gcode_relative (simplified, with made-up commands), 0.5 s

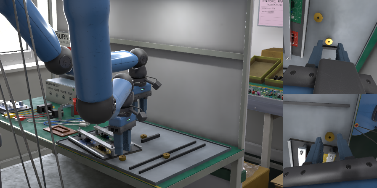R 401 5 47, 0 0 -100, -97 -22 0, 35. L 606 128 97, 4 1 -100, 100 -6 4, 35. Base. Camera -534 -978 572, 70 67 -24, 69 -72 0

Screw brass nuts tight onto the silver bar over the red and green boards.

T2 G91 G1 X2.6 Y-21.6 Z-45.5 A-0.1 B2.3 C-1.3 S34.9
